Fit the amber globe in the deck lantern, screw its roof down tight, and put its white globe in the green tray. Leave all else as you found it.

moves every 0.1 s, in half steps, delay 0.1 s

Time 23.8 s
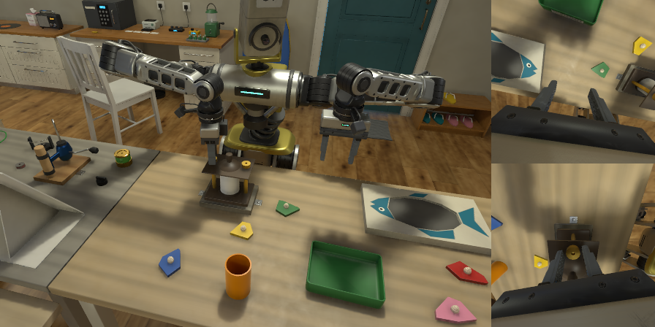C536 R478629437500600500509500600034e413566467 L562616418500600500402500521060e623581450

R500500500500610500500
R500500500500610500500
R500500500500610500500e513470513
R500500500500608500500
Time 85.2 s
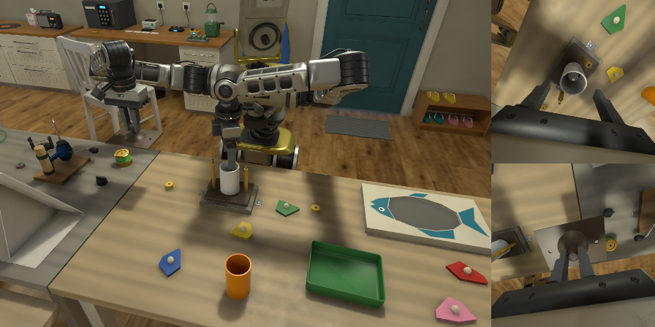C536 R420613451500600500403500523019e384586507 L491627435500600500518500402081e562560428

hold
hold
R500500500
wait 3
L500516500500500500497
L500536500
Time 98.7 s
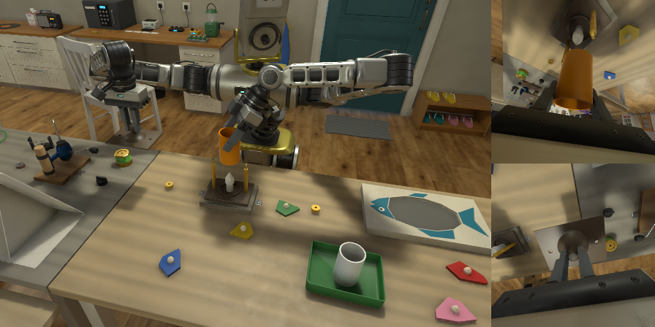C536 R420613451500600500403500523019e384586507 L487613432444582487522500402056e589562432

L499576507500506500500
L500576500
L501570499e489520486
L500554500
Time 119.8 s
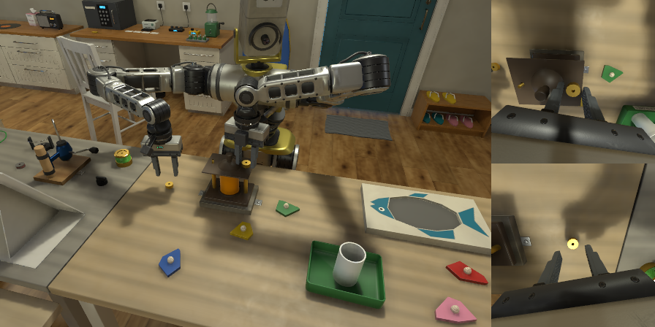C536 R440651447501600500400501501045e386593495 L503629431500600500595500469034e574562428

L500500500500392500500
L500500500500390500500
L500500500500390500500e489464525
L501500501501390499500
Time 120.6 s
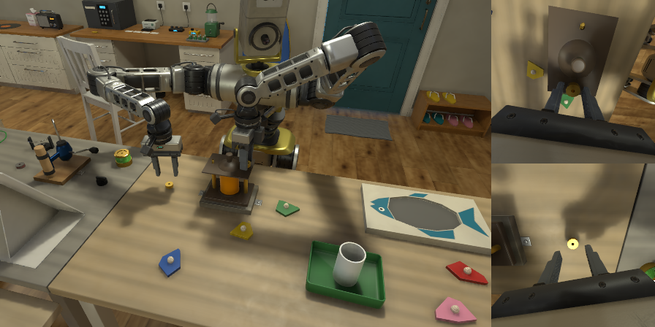C536 R440651447501600500400501501045e386593495 L503629432500600500524500597034e570548438

L500500500500566500500e508516486
L500500500500602500500
L500500500500610500500
L500500500500610500500
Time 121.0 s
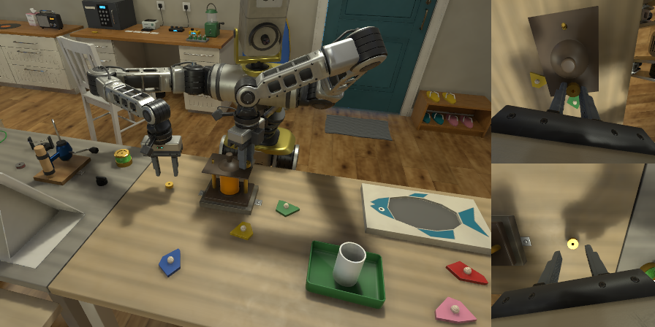C536 R440651447501600500400501501045e386593495 L503629431500600500564500577024e570550436

L500500500500610500500
L500500500500610500500
L500500500500610500500
L500500500500610500500e507526484
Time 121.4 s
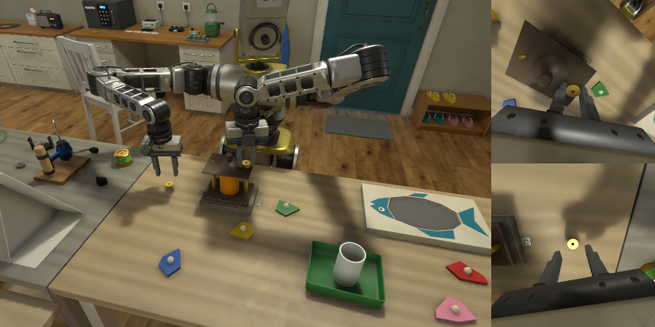C536 R440651447501600500400501501045e386593495 L503629431500600500600500503024e573558431

L500500500500610500500
L500500500500610500500
L500500500501610501500
L500500500501608501500e503524489
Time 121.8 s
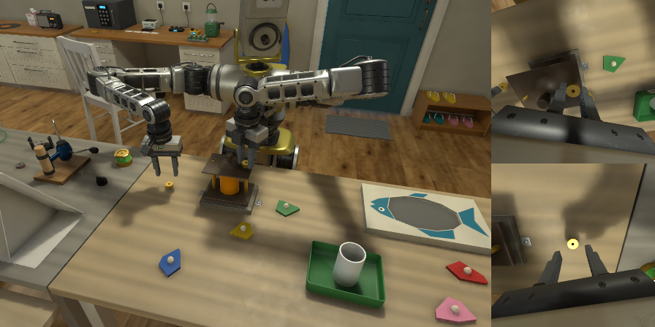C536 R440651447501600500400501501045e386593495 L503629431500600500569500428024e574564427

L500500500500608500500
L500500500500610500500
L500500500500610500500
L500500500500610500500e501522490
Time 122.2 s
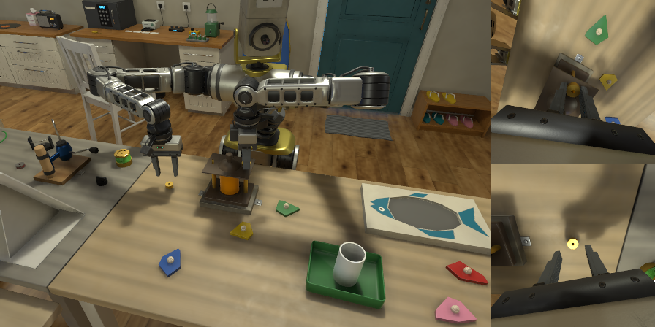C536 R440651447501600500400501501045e386593495 L503629431500600500493500400024e574570424

L500500500500610500500
L500500500500610500500
L500500500500610500500e501520493
L500500500500610500500
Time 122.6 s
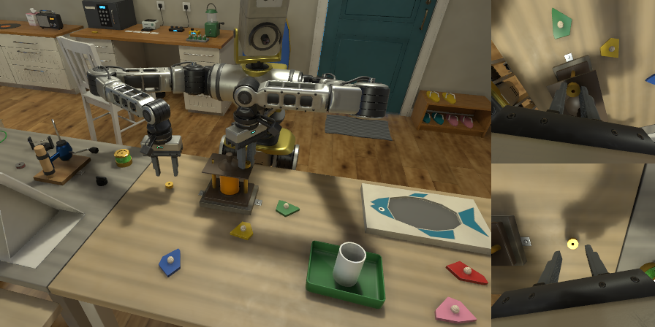C536 R440651447501600500400501501045e386593495 L503630431500600500421500438024e574575422

L500500500500610500500
L500500500500610500500
L500500500500610500500e499516496
L500500500500610500500
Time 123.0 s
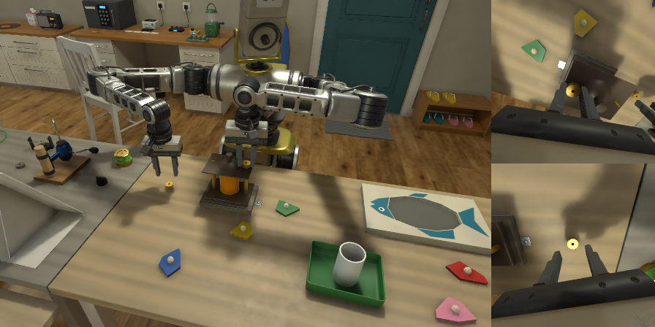C536 R440651447501600500400501501045e386593495 L503630431500600500401500517024e574580420

L500500500500602500500
L500500500500562500500
L500500500500522500500
hold
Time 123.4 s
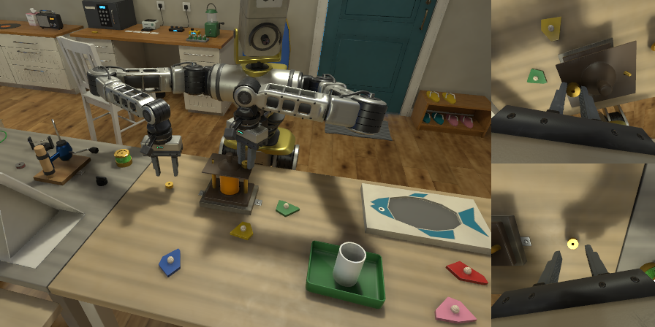C536 R440651447501600500400501501045e386593495 L503630431500600500427500569024e573583420

hold
L500500500500452500510
L500498500500406500500e503478506
L500498500500392500500
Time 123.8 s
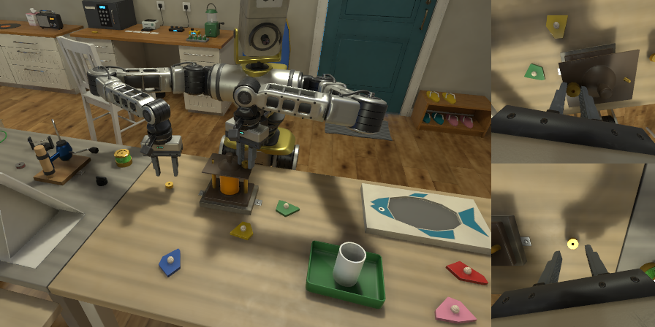C536 R441651447501600500400501501045e386593495 L503630431500600500413500550024e573583420

L500496500500392500500
L500496500500390500500
L500500500500390500500e504476507
L500502500500390500500
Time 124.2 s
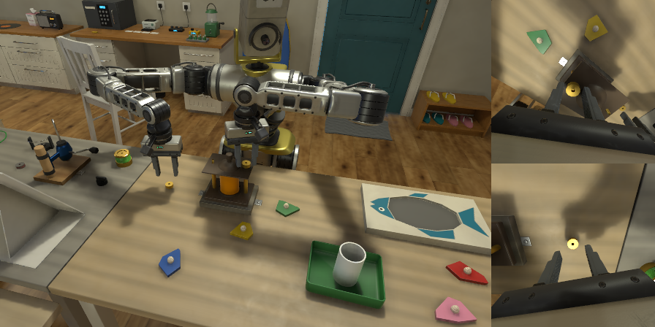C536 R440651447501600500400501501045e386593495 L503629431500600500405500470034e574578421

L500500500500390500500
L500500500500390500500
L500500500501390501500e501476510
L500498500500390500500
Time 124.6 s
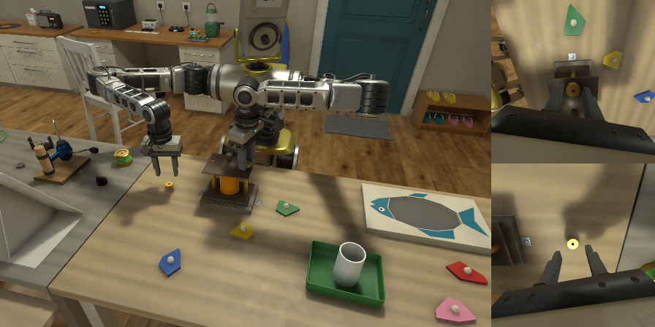C536 R440651447501600500400501501045e386593495 L503629431500600500459500409034e574573423

L500498500500390500500
L499500501500392500500e500474511
L500500500500392500500
L500500500500390500500
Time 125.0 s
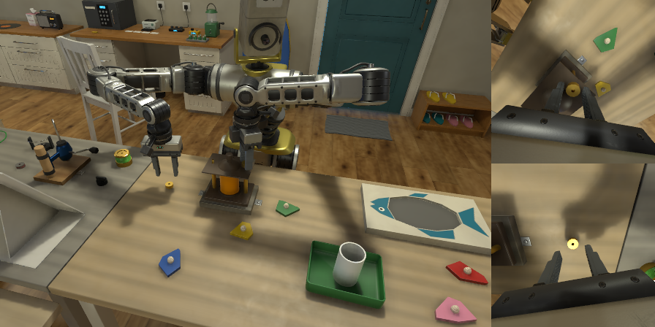C536 R440651447501600500400501501045e386593495 L503629431500600500540500408034e574568425

L500500500500390500500
L500500500500390500500e496468518
L500500500500390500500
L500500500500390500500
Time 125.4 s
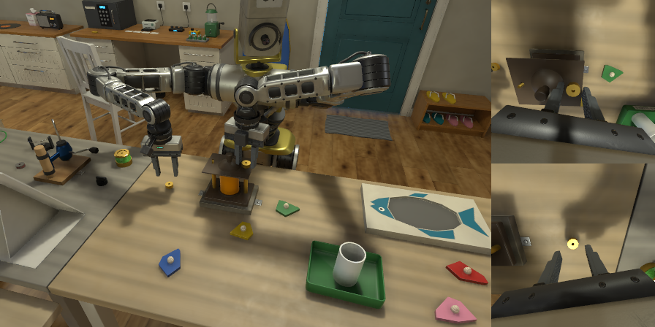C536 R440651447501600500400501501045e386593495 L503629431500600500595500469034e574562428

L500500500500392500500
L500500500500392500500
L500500500500390500500e490464524
L500500500501390499500
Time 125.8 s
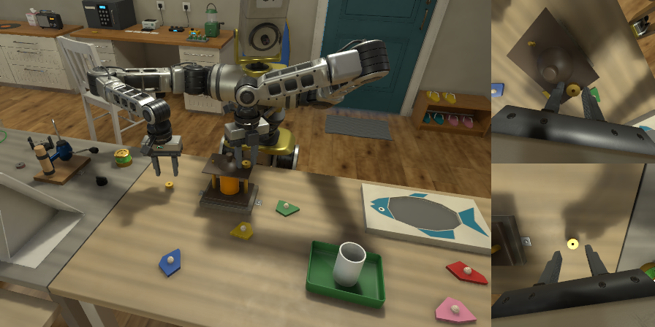C536 R440651447501600500400501501045e386593495 L503629431500600500587500549034e572555432

L500500500501390499500
L500502500500390500500
L500502500500406500465e485468530
L501500501500484500500
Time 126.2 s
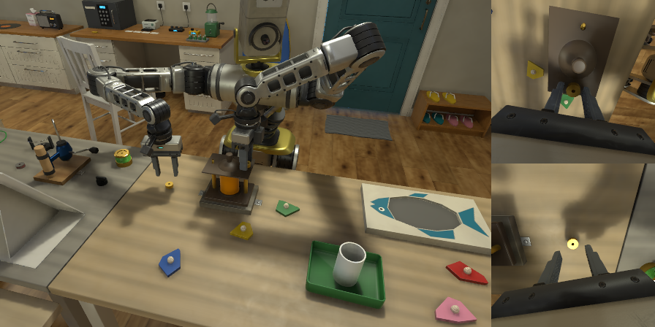C536 R440651447501600500400501501045e386593495 L503630431500600500523500597034e569548438

L500500500500566500500
L500500500500604500500
L500500500500610500500
L500500500501610501500
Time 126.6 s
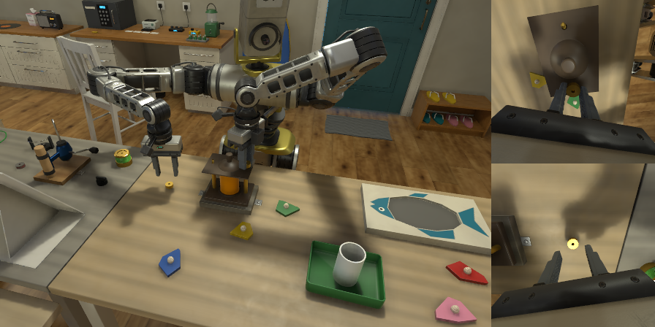C536 R441651447501600500400501501045e386593495 L503630431500600500564500576025e570550436

L500500500501610501500
L500500500500610500500
L500500500499610501500e507526484
L500500500500610500500
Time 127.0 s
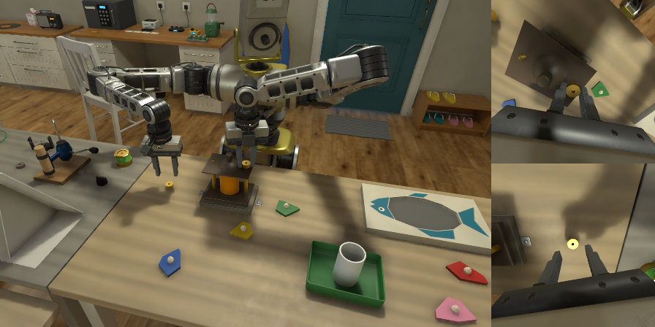C536 R440651447501600500400501501045e386593495 L503630431500600500600500503025e573558430

L500500500500610500500
L500500500500608500500
L500500500501608501500
L500500500501610501500e504524487
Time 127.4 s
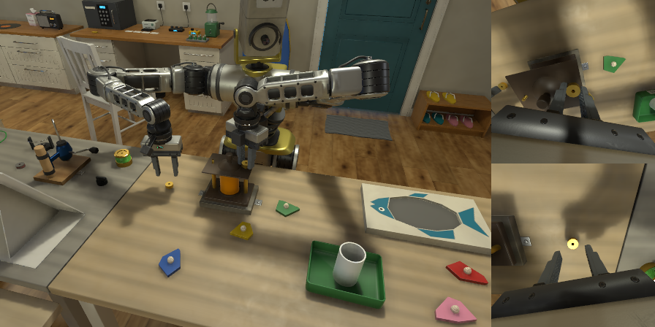C536 R440651447501600500400501501045e386593495 L503630431500600500570500428025e574564427

L500500500500610500500
L500500500500610500500
L500500500501610501500
L500500500501610501500e503522492
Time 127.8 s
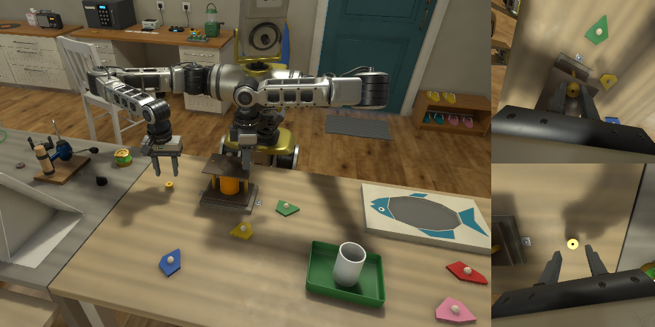C536 R440651447501600500400501501045e386593495 L503630431500600500493500400025e574570424

L500500500500610500500
L500500500500610500500
L500500500500610500500
L500500500500610500500e500518494
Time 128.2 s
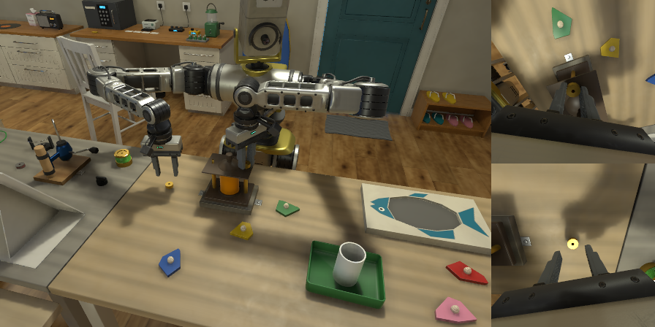C536 R440651447501600500400501501045e386593495 L503630431500600500421500438025e574575422

L500500500500610500500
L500500500500610500500
L500500500500610500500
L500500500500610500500e499514496
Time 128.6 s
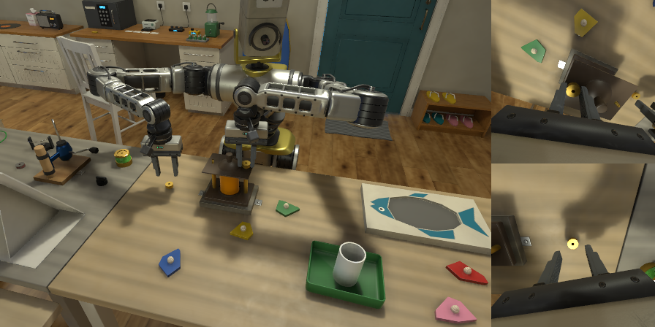C536 R440651447501600500400501501045e386593495 L503630431500600500401500517025e574580421

L500500500500602500500
L500500500500562500500
L500500500500522500500
hold
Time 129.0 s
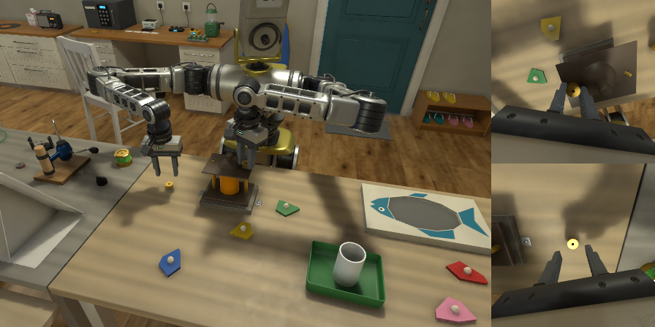C536 R440651447501600500400501501045e386593495 L503630431500600500427500569025e573583420

hold
L500498500500452500510
R500502500500500500497 L500498500500406500509
R500510500 L500498500500392500500e503478506
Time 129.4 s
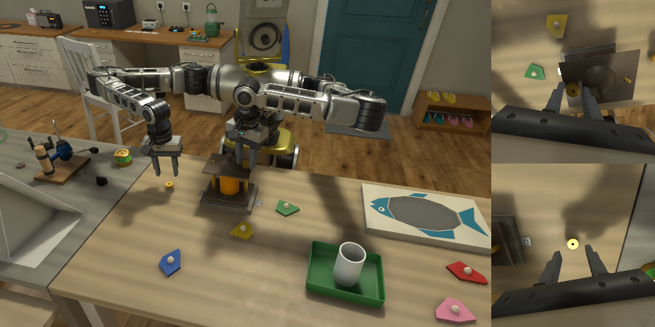C536 R441651447501600500400501501045e386593495 L503630431500600500413500550035e573582420

R500524500500500500493 L500498500500392500500
R501538499 L500498500500390500500
R501544499 L500500500500390500500
R503538500 L500500500500390500500e503476508
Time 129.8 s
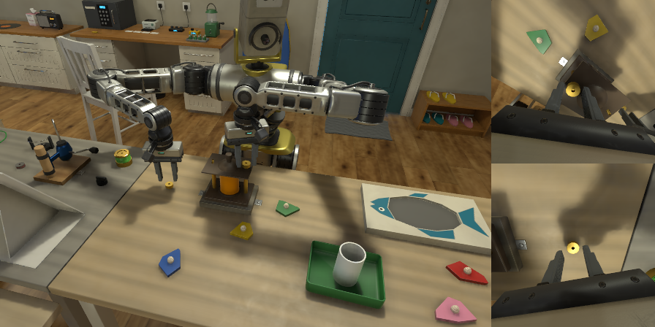C536 R441657447501600500400501501037e386595494 L503629431500600500405500470034e574578421

R500526500499500501500 L500500500500390500500
R500512500 L500498500500390500500
R500504500 L499500501501390501500e501476510
L500500500500390500500
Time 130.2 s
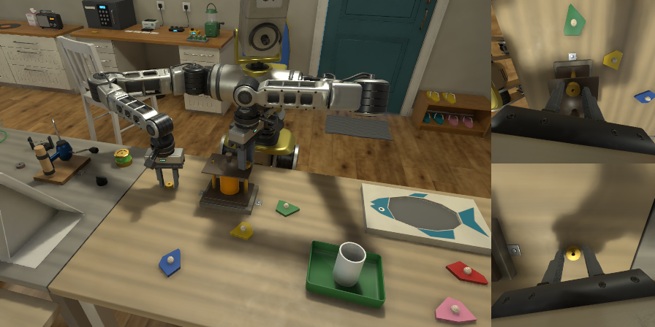C536 R441662447500600500400500501037e387597494 L503629431500600500459500409034e574573423

R499500501500500500464 L500500500500392500500
L500500500500392500500
L501500501500390500500e499472513
L500498500500390500500
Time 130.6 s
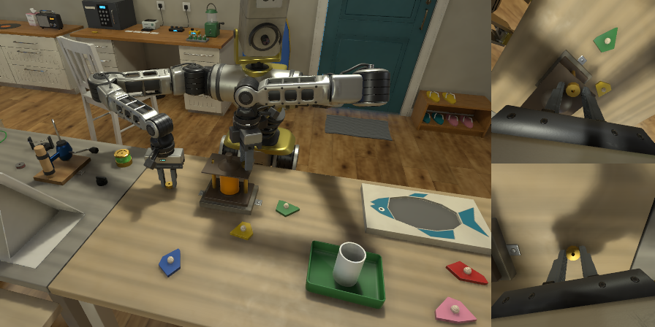C536 R441662447500600500400500501025e387597494 L503629432500600500540500408034e574568425

L500500500500390500500
L500500500500390500500
L500500500500390500500e493468518
L500500500500390500500
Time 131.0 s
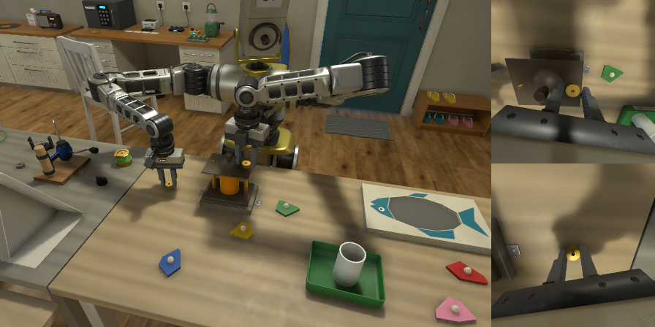C536 R441662447500600500400500501025e387597494 L503629432500600500595500469034e574562428

L500500500500392500500
L500500500500392500500
L500500500501390499500e487466524
L500500500501390499500
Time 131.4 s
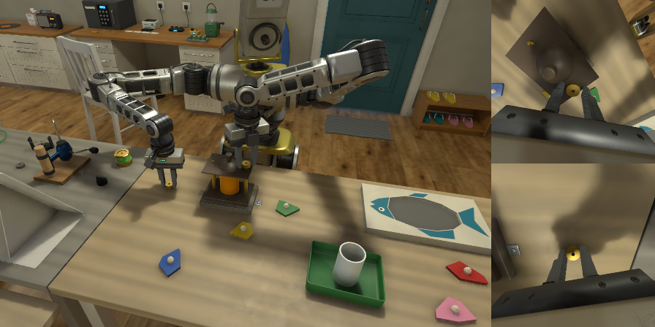C536 R441662447500600500400500501025e387597494 L503629432500600500587500549034e572555432

L500500500500390500500
L500502500500390500500
L500502500500406500466
L500500500500482500500
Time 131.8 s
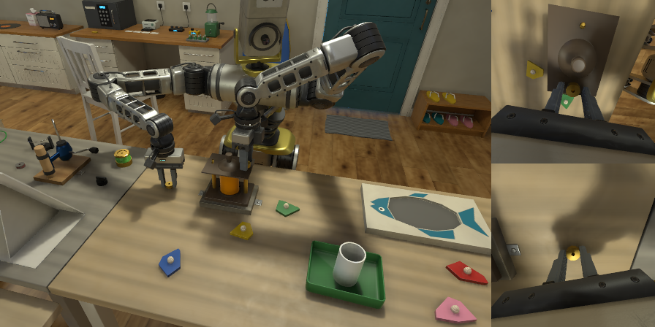C536 R441662447500600500400500501025e387597494 L503630431500600500523500597034e569548438

L500500500500564500500e508514486
L500500500500600500500
L500500500500606500500
L500500500501606501500
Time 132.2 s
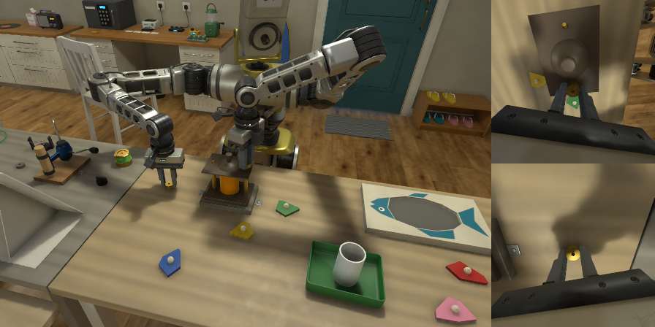C536 R441662447500600500400500501025e387597494 L503630431500600500563500578023e570549437

L500500500500606500500
L500500500500606500500
L500500500500606500500
L500500500500606500500e507526484
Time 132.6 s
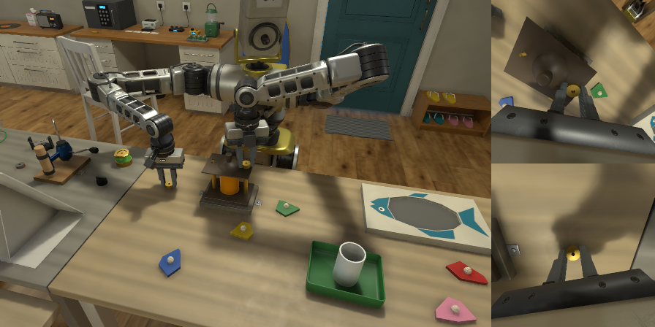C536 R441662447500600500400500501025e387597494 L503630431500600500600500508023e573557431

L500500500500606500500
L500500500500604500500
L500500500500604500500
L500500500500606500500e504524487
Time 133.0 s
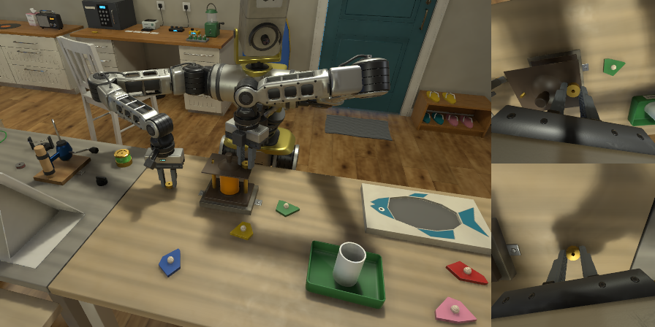C536 R441662447500600500400500501025e387597494 L503630431500600500575500434023e574563427

L500500500500606500500
L500500500500606500500
L500500500500606500500
L500500500500606500500e501518493
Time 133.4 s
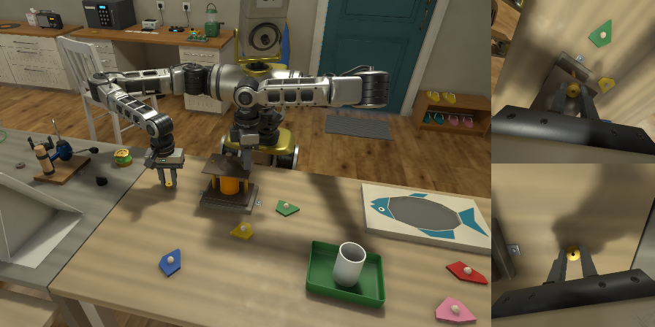C536 R441662447500600500400500501025e387597494 L503630431500600500505500400023e574569424

L500500500500606500500
L500500500500606500500
L500500500500606500500
L500500500500606500500e499518493
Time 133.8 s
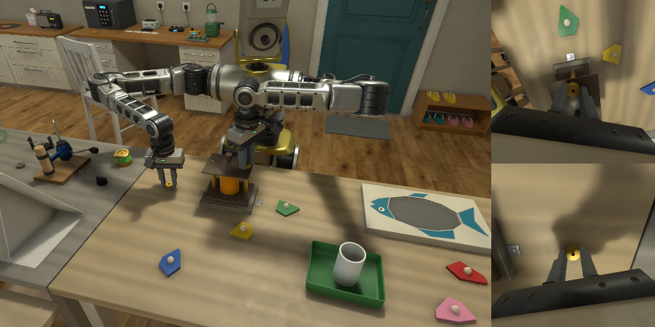C536 R441662447500600500400500501025e387597494 L503630431500600500431500428023e574574422

L500500500500606500500
L500500500500606500500
L500500500500606500500
L500500500500606500500e499514496
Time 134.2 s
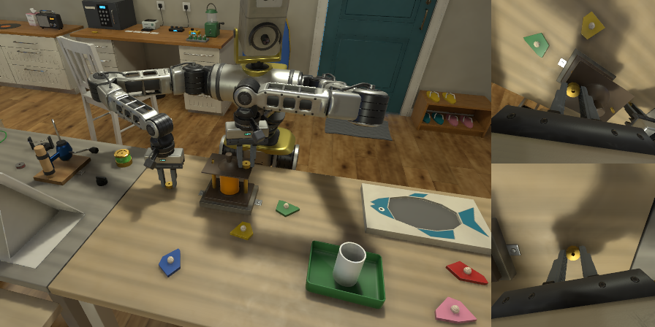C536 R441662447500600500400500501025e387597494 L503630431500600500400500500023e574579421

L500500500500606500500
L500500500500606500500
L500500500500600500500
L500500500500564500500
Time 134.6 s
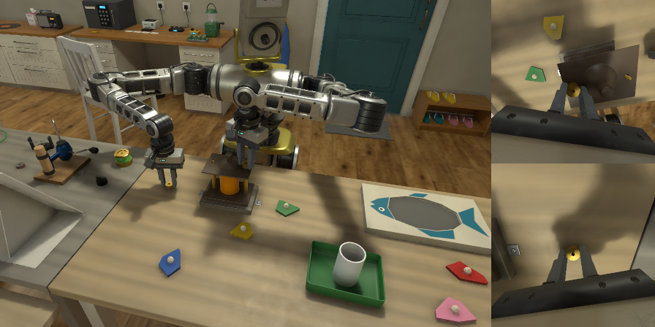C536 R441662447500600500400500501025e387597494 L503630431500600500429500570023e573583420

L501500501500526500500
hold
hold
L501500501500530500500
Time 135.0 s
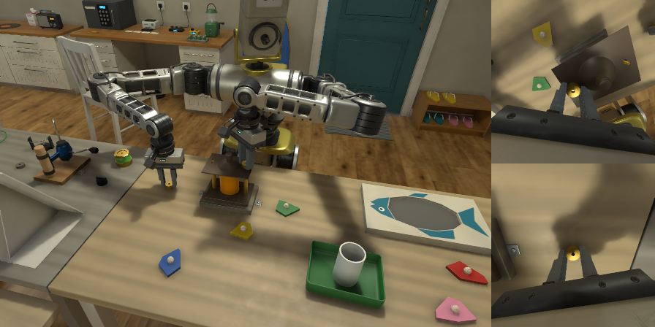C536 R441662447500600500400500501025e387597494 L503630431500600500443500582024e573584419

L500500500500552500500
L500500500500538500500
hold
hold
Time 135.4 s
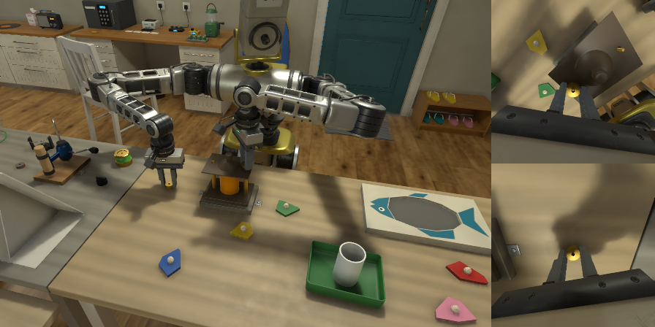C536 R441662447500600500400500501025e387597494 L503630431500600500465500594025e573585419

L500500500500528500500e499496501
L500500500500552500500
L500500500500538500500
hold
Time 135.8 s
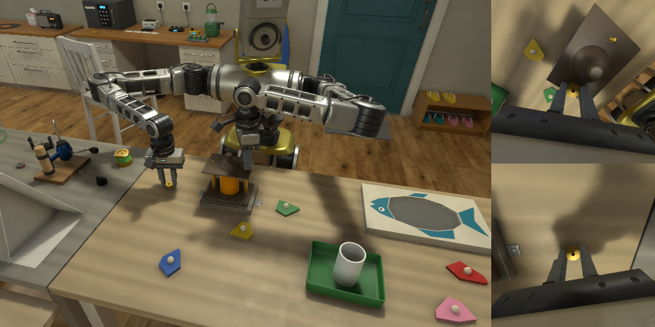C536 R441662447500600500400500501025e387597494 L503630431500600500487500599024e573585419

hold
L499500501500508500500
L499500501500518500500
L500500500500522500500
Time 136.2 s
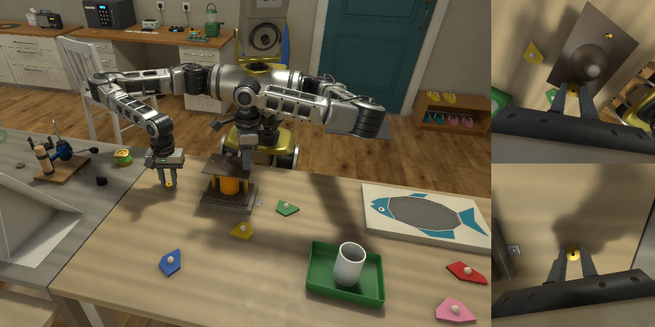C536 R441662447500600500400500501025e387597494 L503630431500600500493500600023e573586419

L500500500500524500500
L499500501500526500500e494514497
L497500503500528500500e473578490
Re499502499 L499500501e465614490
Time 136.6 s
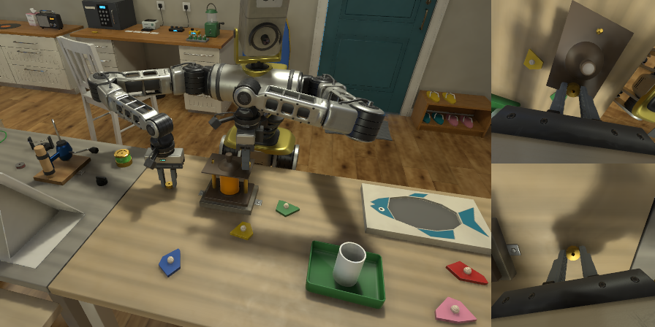C536 R441662447500600500400500501025e387597494 L503630431500600500509500600024e572587419

L500500500501508501500e480574497
Le497524500
hold
hold
